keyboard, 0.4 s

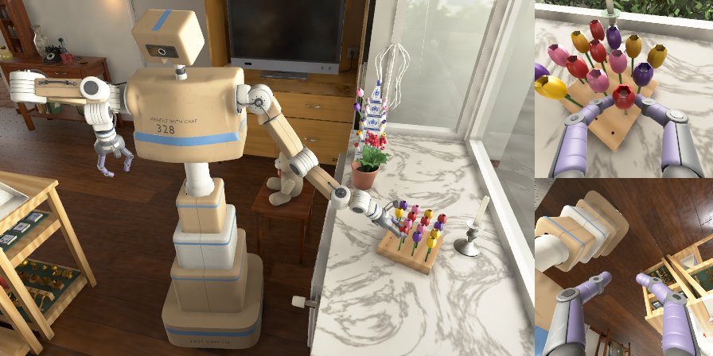R -538 675 1052, -5 99 15, -81 5 -58, 36, tips 0 -27 146, 0 26 147. L 498 964 1030, 77 64 2, 3 -1 -100, 26, tips 0 22 146, 0 -20 146. Base. Camera 1110, -1 56 83, 100 2 0

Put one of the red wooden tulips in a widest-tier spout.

R> x1 L> a2 r47 s1 x14
